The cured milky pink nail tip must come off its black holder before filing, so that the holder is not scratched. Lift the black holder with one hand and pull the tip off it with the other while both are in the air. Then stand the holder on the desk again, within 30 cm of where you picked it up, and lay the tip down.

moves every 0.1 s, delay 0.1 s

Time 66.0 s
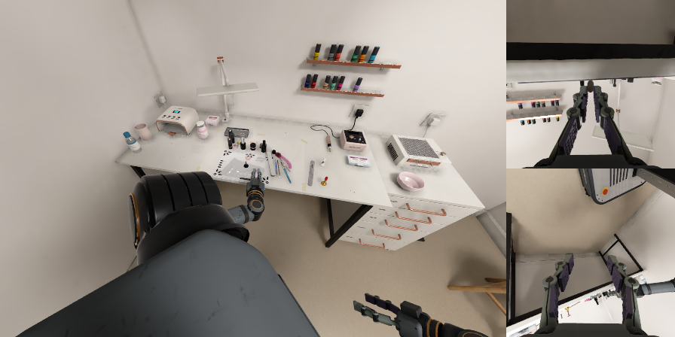C548 R587674258449575543414459469059e548627189 L502660383505517598400500505010e435618288

L499509501
L500505500
L500504500
hold
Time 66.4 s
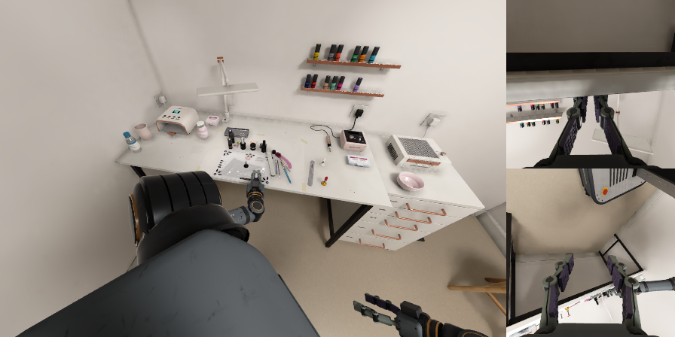C548 R587674258449575543414459469059e548627189 L502663384505517598400500505010e437619287

hold
L499500499
hold
hold
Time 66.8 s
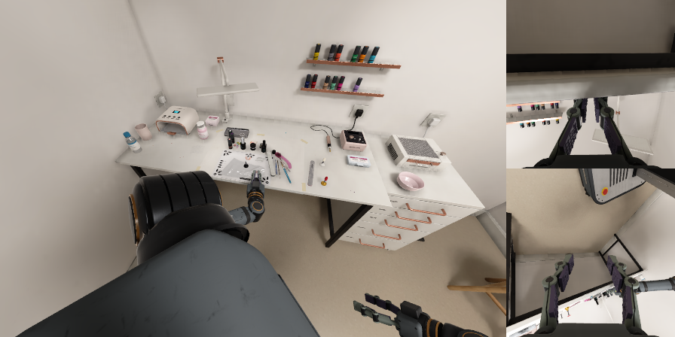C548 R587674258449575543414459469059e548627190 L502664384505517598400500505009e438620287

hold
hold
L499499499
hold
L499499499
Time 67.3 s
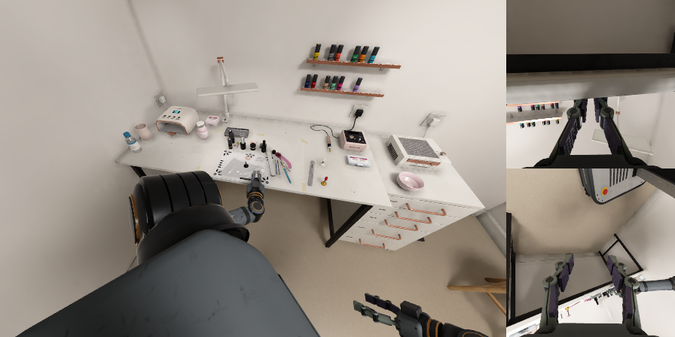C548 R587674258449575543414459469059e548627190 L502664384505517598400500505009e438620287

L499499499500500500495
L499499499500500500495
L499499499500500500495
hold
